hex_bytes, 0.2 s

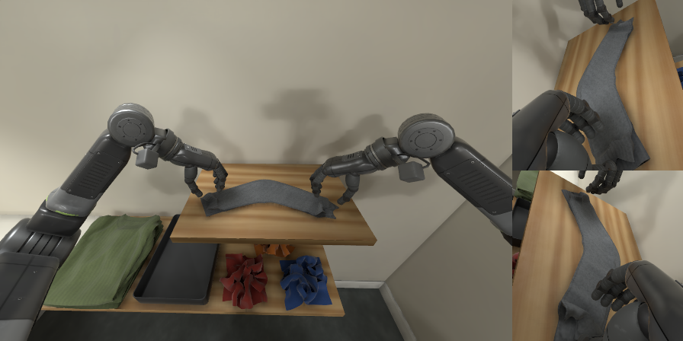R 193 317 328, -4 100 2, -88 -4 47, 44, tips 15 18 124, 21 76 125, 4 76 125, -13 77 121, -28 79 109. L -127 309 344, 2 100 1, -91 2 -42, 36, tips 15 -21 124, 21 -73 125, 4 -72 126, -13 -73 121, -28 -75 109. Base. Head 0 35. Camera 703, 0 58 81, 100 0 0

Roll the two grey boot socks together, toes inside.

7E47EC8877737FC800867800800800800800800800800800800800800800800800800800800800800800A01800800800800800800800800800800800800800800800800800800800800
